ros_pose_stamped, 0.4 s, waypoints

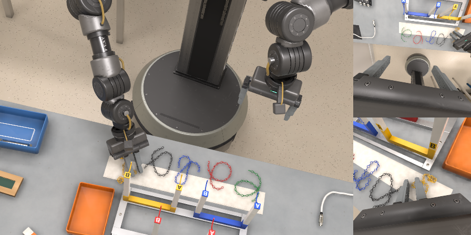R 714 -21 19, 41 46 -79, 74 -67 0, 16. L 579 257 368, 0 0 -100, 0 -100 0, 110. Camera 1298 159 1422, -50 -8 -86, -33 94 11
right_pose: {position: {x: 0.7137, y: -0.0208, z: 0.0191}, orientation: {x: -0.865, y: -0.384, z: -0.295, w: 0.133}}
right_gripper: {position: 0.0161}
left_pose: {position: {x: 0.5787, y: 0.2565, z: 0.3681}, orientation: {x: 1.000, y: 0.000, z: 0.000, w: 0.000}}
left_gripper: {position: 0.1100}

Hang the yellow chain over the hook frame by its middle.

right_pose: {position: {x: 0.7132, y: -0.0211, z: 0.0151}, orientation: {x: -0.864, y: -0.384, z: -0.296, w: 0.133}}
right_gripper: {position: 0.0002}
left_pose: {position: {x: 0.5787, y: 0.2566, z: 0.3680}, orientation: {x: 1.000, y: 0.000, z: 0.000, w: 0.000}}
